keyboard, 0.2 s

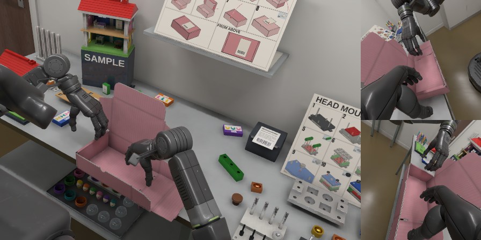R -32 705 715, -3 100 5, -63 -6 77, 85, tips 15 -3 124, 21 96 126, 4 97 125, -13 98 121, -27 98 106. L -215 681 845, -2 100 -5, -95 0 32, 70, tips 15 -4 125, 21 -89 125, 4 -89 125, -12 -90 122, -27 -90 109. Base. Camera 793, 7 58 81, 99 -13 0

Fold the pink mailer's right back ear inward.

R> d48 f2 s16 k3 e10 j4 x1 L> d44 f7 s25 e4 x1
